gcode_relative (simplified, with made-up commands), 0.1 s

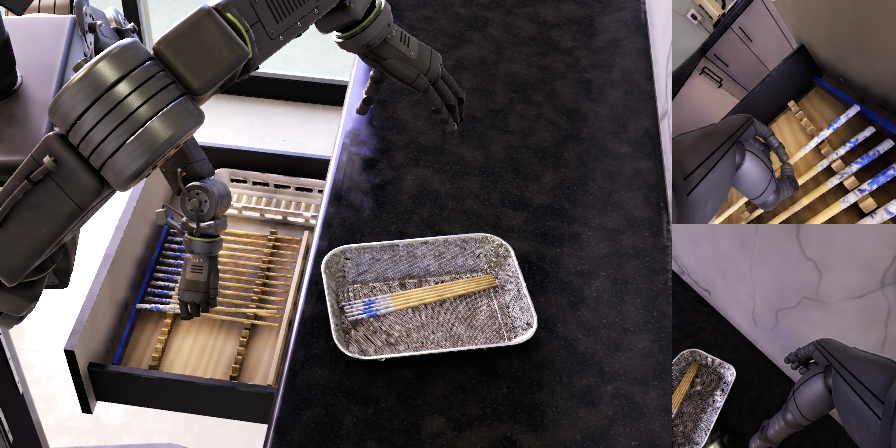R 508 -33 659, -1 0 -100, 98 -17 -1, 81, tips 13 -10 103, 18 89 104, 3 90 105, -11 90 102, -24 88 86. L 209 202 44, 0 5 -100, 19 98 5, 0, tips 16 -32 90, 16 -45 92, 6 -37 54, -8 -35 48, -18 -35 43. Base. Camera 371 -892 1362, 5 70 -71, 100 -6 1

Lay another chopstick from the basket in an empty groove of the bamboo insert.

T2 G91 G1 X0.6 Y-1.5 Z-4.9 A-0.1 B0.1 C0.1 S0.0
